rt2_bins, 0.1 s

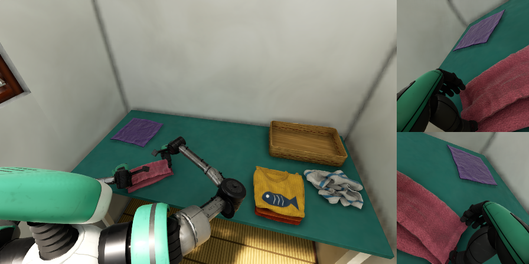R 592 -204 856, -2 10 -100, 93 38 1, 59, tips 15 9 124, 21 84 125, 4 84 125, -12 85 121, -28 87 109. L 523 -6 846, 23 8 -97, -91 -33 -24, 63, tips 15 -6 125, 21 -84 125, 4 -84 125, -12 -85 122, -28 -87 109. Base. Camera -174 -298 1651, 78 -9 -62, -14 -99 -4

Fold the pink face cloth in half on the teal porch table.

0 128 128 128 128 128 128 98 128 128 128 128 128 128 128 128 128 128 128 128 128 128 128 131 129 129 124 139 126 94 128 128 128 128 128 128 128 128 128 128 128 128 128 128 128 128 128 128
